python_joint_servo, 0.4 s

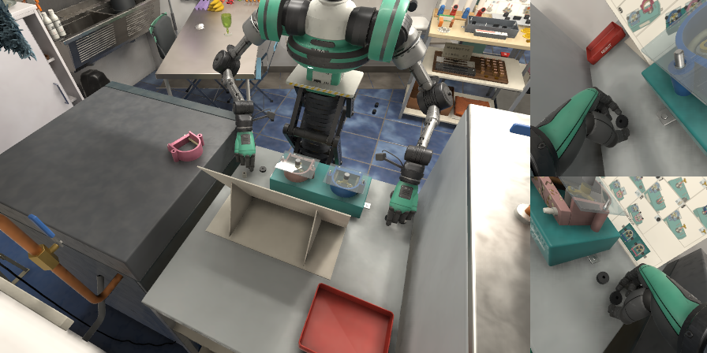R joints 11 46 -37 116 30 -57 19, 411 -139 16, 0 0 -100, 88 48 0, 17, tips 15 24 125, 16 70 125, 6 44 73, -10 40 65, -22 40 59. L joints -8 44 3 104 37 -56 10, 447 391 17, 1 1 -100, -100 -1 -1, 17, tips 15 -24 125, 15 -70 126, 6 -43 72, -10 -41 65, -22 -39 59. Torso joints 366. Base. Camera 1126 275 834, -61 -30 -73, -42 91 -2
right.servo_j([0.194, 0.796, -0.650, 2.028, 0.532, -0.992, 0.330])
right.gripper.move(0.017)
right.move_thumb(0.015, 0.024, 0.125)
right.move_index(0.016, 0.070, 0.125)
right.move_middle(0.006, 0.044, 0.073)
right.move_ring(-0.010, 0.040, 0.065)
right.move_little(-0.022, 0.040, 0.059)
left.servo_j([-0.138, 0.764, 0.054, 1.809, 0.654, -0.972, 0.169])
left.gripper.move(0.017)
left.move_thumb(0.015, -0.024, 0.125)
left.move_index(0.015, -0.070, 0.126)
left.move_middle(0.006, -0.043, 0.072)
left.move_ring(-0.010, -0.041, 0.065)
left.move_little(-0.022, -0.039, 0.059)
torso.move(0.366)
base.move(0.000, 0.000, 0.000)

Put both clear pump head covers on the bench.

right.servo_j([0.263, 0.763, -0.647, 2.110, 0.540, -1.137, 0.369])
right.move_index(0.015, 0.070, 0.125)
right.move_middle(0.006, 0.044, 0.074)
right.move_little(-0.021, 0.039, 0.060)
left.servo_j([-0.140, 0.810, 0.087, 1.921, 0.706, -1.066, 0.182])
left.gripper.move(0.018)
left.move_thumb(0.016, -0.024, 0.125)
left.move_index(0.015, -0.069, 0.126)
left.move_middle(0.006, -0.044, 0.074)
left.move_little(-0.021, -0.039, 0.059)
